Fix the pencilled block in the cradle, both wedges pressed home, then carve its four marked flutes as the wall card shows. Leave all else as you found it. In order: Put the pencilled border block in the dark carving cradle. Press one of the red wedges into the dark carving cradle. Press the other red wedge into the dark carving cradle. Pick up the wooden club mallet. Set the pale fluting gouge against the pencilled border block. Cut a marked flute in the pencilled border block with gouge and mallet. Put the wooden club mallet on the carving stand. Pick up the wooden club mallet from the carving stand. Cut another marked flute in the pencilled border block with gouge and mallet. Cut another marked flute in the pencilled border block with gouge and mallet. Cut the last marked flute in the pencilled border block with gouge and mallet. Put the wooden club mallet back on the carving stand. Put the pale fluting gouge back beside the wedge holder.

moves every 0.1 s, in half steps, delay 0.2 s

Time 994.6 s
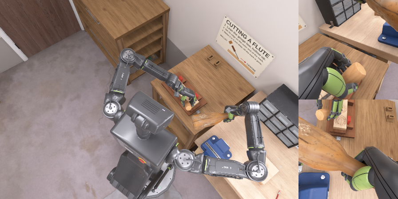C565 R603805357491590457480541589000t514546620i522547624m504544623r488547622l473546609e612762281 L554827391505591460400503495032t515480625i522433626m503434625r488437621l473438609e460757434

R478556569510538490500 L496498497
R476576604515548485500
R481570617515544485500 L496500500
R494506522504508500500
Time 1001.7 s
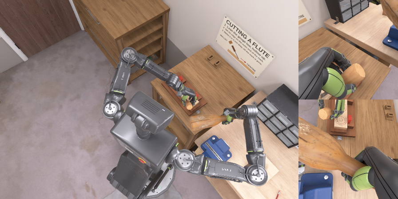C565 R600806354489590459483539590000t514546620i521546624m504544623r488547622l473547608e611763277 L555826391505590457401498484032t511480624i521433626m505433625r488435621l473438609e462754433

R497498511502502504500 Lr501506498
R505520563504510498500 L496498497
R509544618506522490500
R501564640509534486500
R492556611509532488500 L496500502
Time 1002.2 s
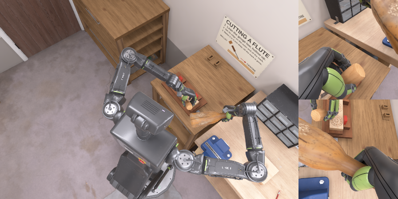C565 R602810362489591461489538592000t514546620i521546624m504544623r488547622l473547608e612763281 L555826390505590457401498484032t511480624i521433626m505433625r488435621l473438609e462754433

R498478476499492507500
R512398353488456525500t513536478i496469477 L499492485t511460486i499521492r500506498
R513402355490460524500i495468476
R501452431497480515500t512534479i495465474
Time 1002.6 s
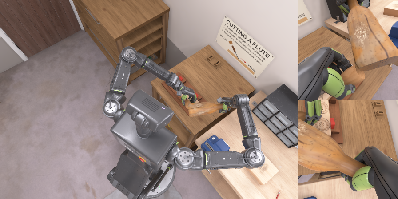C565 R602813371490592461493539592000t514546620i521545624m504544623r488547622l473547608e613765294 L555827392505590457401498484032t509481624i521434626m505433625r488434621l473438609e462754433

R497486490
R496494509497500504500e500492504
hold
L495496498500500500500
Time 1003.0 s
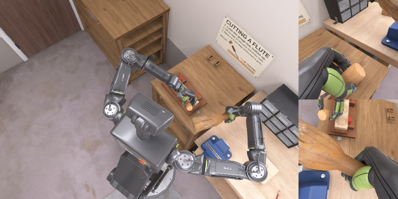C565 R604805356490590457477540589000t514546620i521545624m504544623r488547622l473547608e612763282 L555826390505590457401498484032t512481624i521433626m505433625r488436620l473438609e462754433

L496496493t505460486i498523492r501503499
L505492497
L511488503
L510496506
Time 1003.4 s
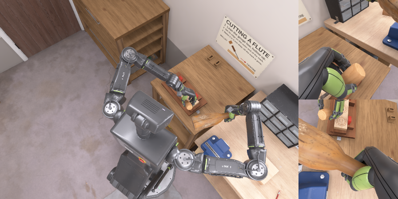C565 R604805357490589456477541588000t514546620i521545624m504544623r488547622l473547608e612762282 L555826391505590457401498484032t512480624i520433626m505433625r488436620l473438609e462754433

L505504504
hold
L497498499
R496492497 Lt504460486i501523492
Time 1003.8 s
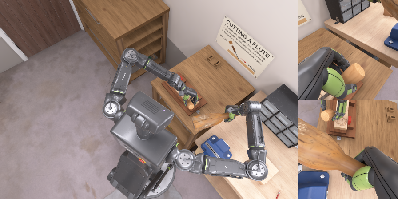C565 R604805357490589456477541588000t514546620i521545624m504544623r488547622l473547608e612762282 L557827392505590457401498484032t512480624i519433626m504433625r488436620l473438609e464755433

hold
hold
L492492498501504497500
L488490495501508497500
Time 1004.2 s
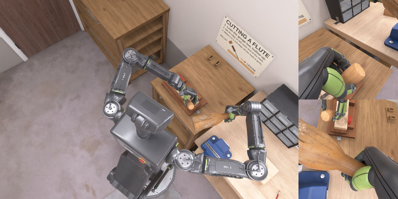C565 R604804357490589456477541588000t514546620i521545624m504544623r488547622l473547608e612762282 L557826392505590457401498484032t512480624i520433626m505433625r488435620l473438609e464755433

L486492494501508497500
L486496494500508496500
L491500496
L495504498e506506499
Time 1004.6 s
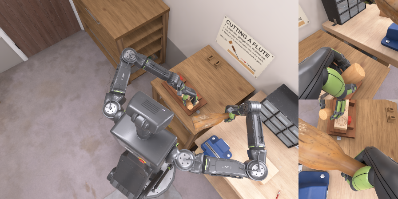C565 R604804357490589456477541588000t514546620i521545624m504544623r488547622l473547608e612762282 L556825391505590457401500489032t511480624i520433626m505433625r488435620l473438609e462755433

L496504497e508502498
Le502500499
Lt504460486
hold
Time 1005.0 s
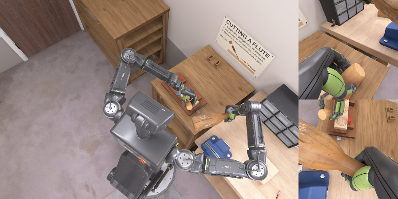C565 R604805357490589456477541588000t514546620i521545623m504544623r488547622l473547608e612762282 L555826391505590457400501491032t511480624i520433626m505433625r488435620l473438609e461756434

hold
L493494499
L493490499
L492494498
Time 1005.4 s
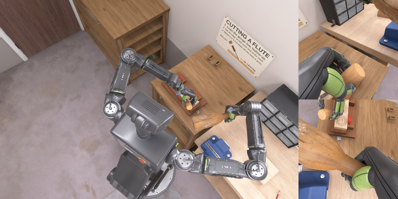C565 R604804357490589456477541588000t514546620i521545623m504544623r488547622l473547608e612762282 L555826391505590457400501491032t511480624i520433626m505433625r488435621l473438609e461756434

L494502497
L495504498
hold
hold
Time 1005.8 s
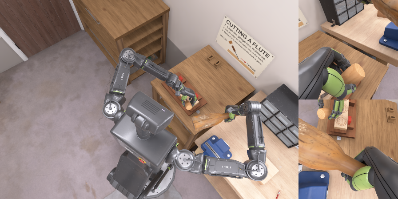C565 R604804357490589456477541588000t514546620i521545623m504544623r488547622l473547608e612762282 L554826390505590457400501491032t511480624i520433626m505433625r488435621l473438609e460756434

hold
L495492498
L495490498
L495496498
L495502498
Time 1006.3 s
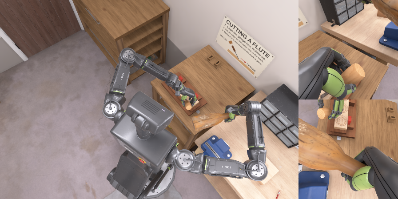C565 R604805357490589456477541588000t514546620i521544623m504544623r488547622l473547608e612762282 L554826391505590457400501491032t511480624i520433626m505433625r488435621l473438609e460756434

L495504498
hold
hold
hold
